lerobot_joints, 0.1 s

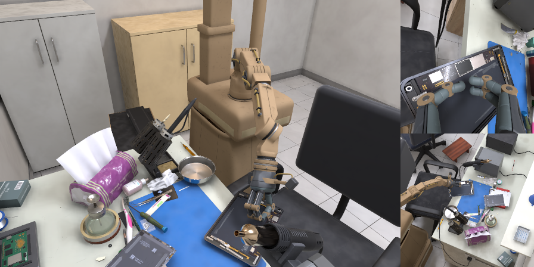R joints 28 77 38 -24 31 51, 554 -299 762, 50 -41 -76, 11 -84 53, 5, tips 0 -10 109, 10 9 109, -10 10 109. Torso joints 335. Camera 892 -659 1337, -73 40 -55, 49 87 0
{"j1.pos": 28.4, "j2.pos": 77.2, "j3.pos": 37.6, "j4.pos": -24.0, "j5.pos": 30.8, "j6.pos": 50.6, "grip.pos": 5, "thumb_x.pos": 0.0, "thumb_y.pos": -10.4, "thumb_z.pos": 108.7, "index_x.pos": 9.7, "index_y.pos": 9.2, "index_z.pos": 108.8, "middle_x.pos": -9.7, "middle_y.pos": 9.7, "middle_z.pos": 109.1, "t1.pos": 334.9}

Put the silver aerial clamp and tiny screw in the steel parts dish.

{"j1.pos": 28.6, "j2.pos": 77.9, "j3.pos": 36.5, "j4.pos": -23.1, "j5.pos": 31.0, "j6.pos": 49.1, "grip.pos": 6, "thumb_x.pos": 0.0, "thumb_y.pos": -11.4, "thumb_z.pos": 108.5, "index_x.pos": 9.7, "index_y.pos": 9.0, "index_z.pos": 108.9, "middle_x.pos": -9.7, "middle_y.pos": 9.3, "middle_z.pos": 109.2, "t1.pos": 334.9}
